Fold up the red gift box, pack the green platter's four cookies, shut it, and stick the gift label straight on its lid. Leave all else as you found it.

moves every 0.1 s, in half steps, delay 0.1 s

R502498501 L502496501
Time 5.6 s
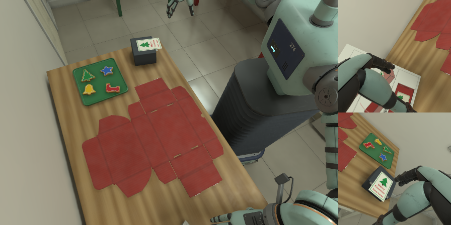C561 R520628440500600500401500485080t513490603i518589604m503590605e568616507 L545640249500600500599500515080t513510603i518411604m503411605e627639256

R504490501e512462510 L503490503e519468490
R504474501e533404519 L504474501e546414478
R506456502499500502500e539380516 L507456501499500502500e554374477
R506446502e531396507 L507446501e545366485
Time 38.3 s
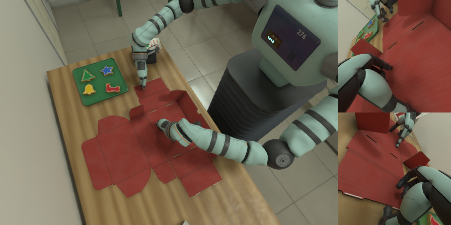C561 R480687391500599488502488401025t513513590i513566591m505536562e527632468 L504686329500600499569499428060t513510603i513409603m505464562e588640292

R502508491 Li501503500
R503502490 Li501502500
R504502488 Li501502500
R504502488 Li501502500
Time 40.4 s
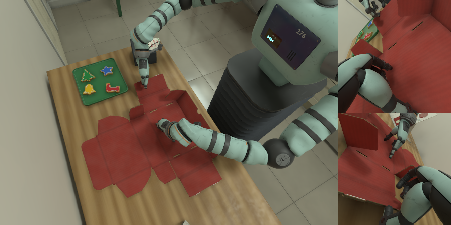C561 R483675384500599488502488401024t513515589i513566591m505536562e524627468 L504686330500600499569499428061t513510603i513409603m505464562e588640292

R523488452 Li501502500
R522492454t502499500 Li501502500
R521498455t502497501e491500480 Li501502500
R521502455t500496502 Li501502500
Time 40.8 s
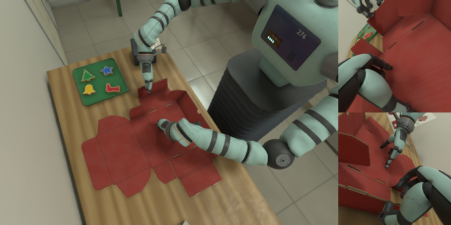C561 R487671374500599489502489401020t517518588i513566591m505536562e522627464 L504686329501600499569499428060t513509603i513409603m505464562e588640292

R520508460t500496502 Li501503500
R519514464t499496501 Li501503500
R514522470t499497501 Li501503500
R508528471t499497501 Li501503500
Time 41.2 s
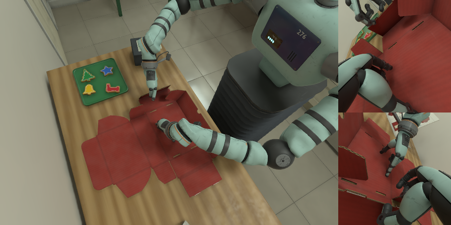C561 R492673366500599488502488401024t516515590i513566591m505536562e521628459 L504686329500600499569499428060t513509603i513409603m505464562e588640292

R506530477 Li501503500
R505526484 Li501503500
R503516490 Li501503500
R501506496
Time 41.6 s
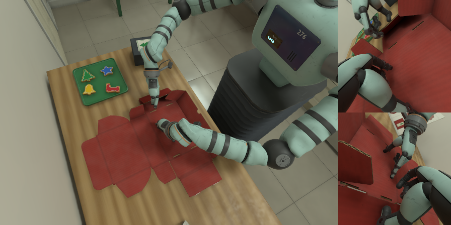C561 R493679361501599488502488401027t515512590i513566591m505536562e522632454 L504686329500600499569499428060t513510603i513409603m505464562e588640292

hold
Rt500501500
Li500503500
R497488503t499495502i499506503 L505516497t501489501i500507502
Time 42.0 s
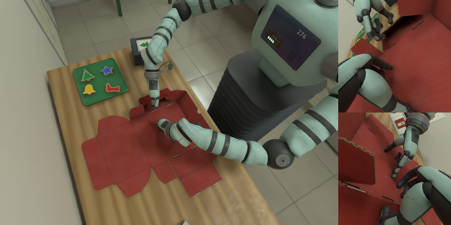C561 R494680361500599488502488401027t515512591i513566591m505536562e522632454 L504686329500600499569499428060t513510603i513409603m505464562e588640292

R494468508t498487509i500511509 L505498497t500487496i500512499
R494448508t498480512i500516513 L513478487t500484490i500513498
R502430501501498498500t501478507i501516509 L524460468t499487487i500511495
R517430475506496499500t501486502i500511503 L542444452503498503500t500490490i500509490
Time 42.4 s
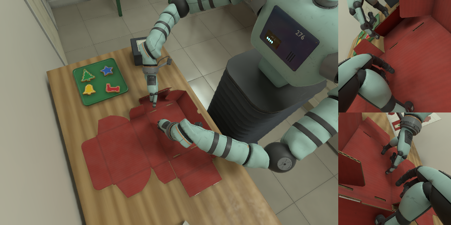C561 R492672362501599488502488401049t513497601i512581603m505536562e520629456 L505683327500600499569499428039t513495598i513422603m505464562e589639290

R533444440509494502500t503494500i500505500 L561436441503496505500t500496495i500511490
R545462416512492502500t501500501 L579442443508488512500t500497498i500509492
R548472405513490500500t499502502 L596460457516480518500t500499499i500503496e622526447
R543498412510492500500t497502501 L611476471521472525500i500502499e652542468
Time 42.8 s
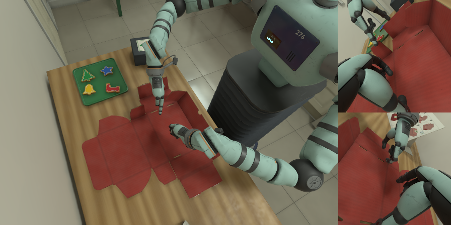C561 R499662349500600495507495400063t516487602i513589604m505536562e515622447 L519671316493600503574508433027t513489592i513433592m505464562e603638276

R538538425507494501500 L619484483523468529500i500501500e671546489
R528566446 L620490492522468530500t500499500e676540514
R519578467 L618496498521470528500e676532540
R511576483 L600506504516478521500e647520550
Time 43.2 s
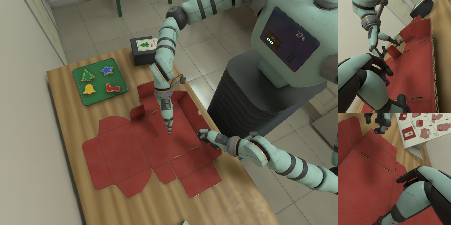C561 R506671333501600501511501401061t513489603i513589604m505536562e515625429 L544668313469594515582534454026t513488591i513434591m505464562e639647273

R505566494 L571522511507488511500
R503552500 L540524514
R502536501 L515512510
R499526502
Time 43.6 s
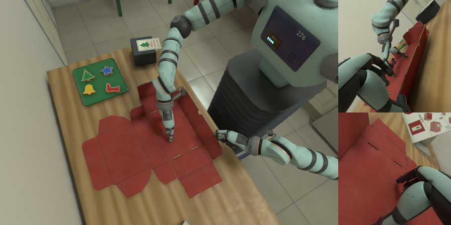C561 R508684332501600500511500401061t513489603i513589604m505536562e520632425 L557672315461591517583542463025t513487591i513434591m505464562e662650282

R500520503 L502498501
R502518504
Rt500502501
R499518504i501500500
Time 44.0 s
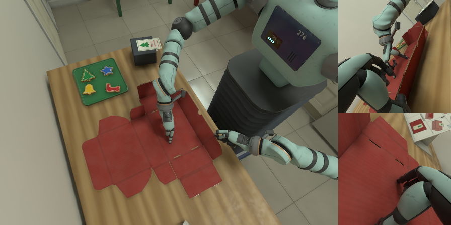C561 R508686331500600500511500401062t512488602i512589604m505536562e521633424 L557672315461591517583542463025t513487591i513434591m505464562e663650283

hold
Rt501503501i502500500
hold
Rt501504501
L497496500
Rt501505502i502501500
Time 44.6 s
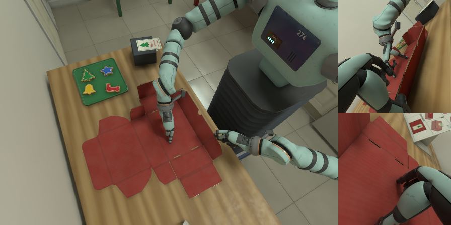C561 R508686331500600499510499401062t512487602i512588604m505536562e521634424 L557672315461591517583542463025t513487591i513434591m505464562e663650283

hold
Rt501506502
Ri502500500
Rt501506501 L496500499
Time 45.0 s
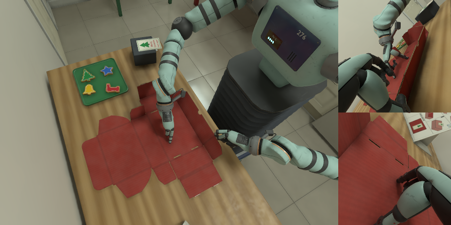C561 R508686331500600500510500401062t513488603i513590604m505536562e521633424 L557672315461591517583542463025t513487591i513434591m505464562e662650282

L488510490
L480522481502502501500
Rt502507502 L475528480
L474526484
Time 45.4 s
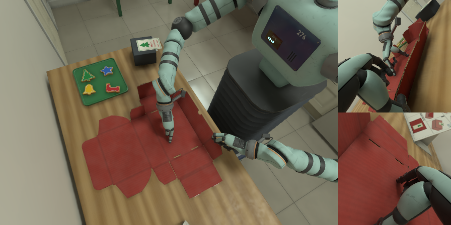C561 R507686331500600500510500401062t513488603i513589604m505536562e520633424 L554675312461590518582543462025t513487591i513434591m505464562e661650281

Ri502499500 L473512489
Rt501507501 L473500489
L470488489
Rt501506500 L469478490
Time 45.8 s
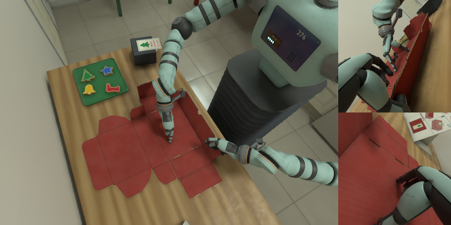C561 R507686331500600500510500401062t513488602i513589604m505536562e520633424 L548678310461590518582543462025t513487591i513434591m505464562e656650280

Ri501499500 L464474497
Rt501506501 L459474503
Rt501507502 L456476513
L454482522t500498499e450516514
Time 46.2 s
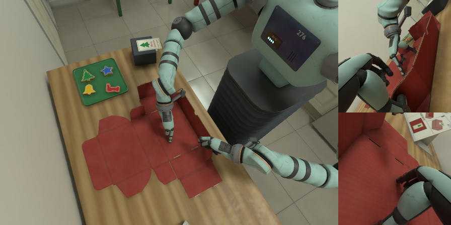C561 R507686331500600500510500401062t513488602i513589604m505536562e520633424 L540673309461590518582543462026t513488591i513434591m505464562e647650277

L459486531e452520521
Rt501508502i501499500 L466490539t501498499e460520524
L475496544e467522528
L482502545
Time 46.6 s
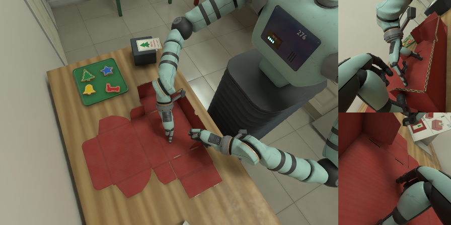C561 R507686331500600500510500401062t513488602i513589604m505536562e521633424 L532670316461590518582543462025t513487590i513434591m505464562e637654281

L489508542t502499500
Rt500507502 L496512540t502500500
Rt500507501 L502514535
Ri501500499 L506514531
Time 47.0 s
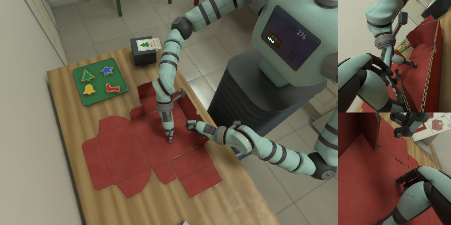C561 R507686331500600500510500401062t513488602i513589604m505536562e521633424 L530672325461590518582543462024t514486590i513434591m505464562e633658287

Rt500507501 L507514523
Ri500500499 L506512518
Ri500500499 L506510512t500501500
L507506508
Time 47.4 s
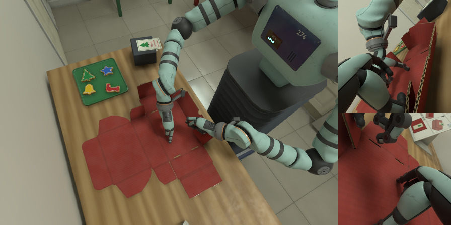C561 R507686331500600500510500401062t513488602i513590603m505536562e520633424 L532676331461590518582543462024t514486590i513434591m505464562e635661292

Ri501501499
Ri501501499 L502500501
Ri501501499
Ri501501499
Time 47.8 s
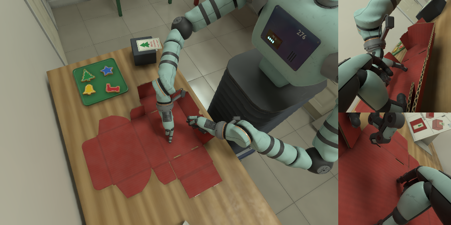C561 R507686332500600501510501401062t513488602i513590603m505536562e520633424 L532676331461590518582543462025t514487590i513434591m505464562e636662293

Ri501501499
Ri501501499
Ri501501499 L498500499t502500500
Ri501502499 L500500497
Lt503500500
Ri501502499
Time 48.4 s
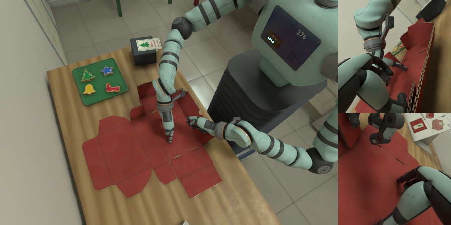C561 R507686332500600501510501401062t513488602i513590603m505536562e520633424 L532677331461590518582543462025t515487590i513434591m505464562e636662293

Rt500507502i501502499
Lt502501500
Ri501502498
Rt499505500
